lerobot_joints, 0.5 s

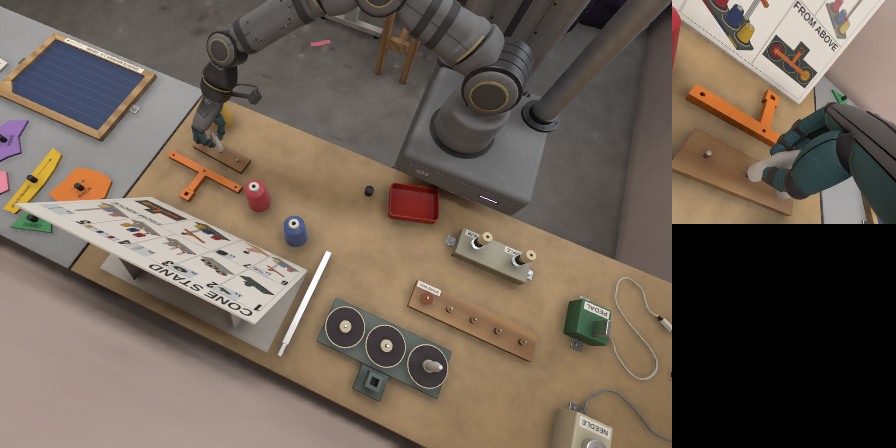R joints 92 61 28 67 12 35 -69, 288 -525 68, 0 0 -100, 93 -37 0, 11, tips 13 27 104, 18 51 105, 3 51 104. Torso joints 574. Base. Camera 620 -101 761, -35 -10 -93, -40 91 5
{"j1.pos": 92.0, "j2.pos": 61.2, "j3.pos": 27.9, "j4.pos": 67.2, "j5.pos": 12.4, "j6.pos": 35.3, "j7.pos": -69.4, "grip.pos": 14, "thumb_x.pos": 12.9, "thumb_y.pos": 27.4, "thumb_z.pos": 103.6, "index_x.pos": 17.7, "index_y.pos": 51.3, "index_z.pos": 104.9, "middle_x.pos": 3.2, "middle_y.pos": 51.1, "middle_z.pos": 104.3, "t1.pos": 574.2, "forward.pos": 0.0, "left.pos": 0.0, "turn_left.pos": 0.0}

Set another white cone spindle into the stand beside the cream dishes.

{"j1.pos": 100.4, "j2.pos": 47.3, "j3.pos": 36.2, "j4.pos": 90.4, "j5.pos": 14.0, "j6.pos": 34.2, "j7.pos": -78.6, "grip.pos": 0, "thumb_x.pos": 14.0, "thumb_y.pos": 33.8, "thumb_z.pos": 101.7, "index_x.pos": 17.3, "index_y.pos": 44.7, "index_z.pos": 102.8, "middle_x.pos": 3.4, "middle_y.pos": 49.2, "middle_z.pos": 104.2, "t1.pos": 574.2, "forward.pos": 0.0, "left.pos": 0.0, "turn_left.pos": 0.0}
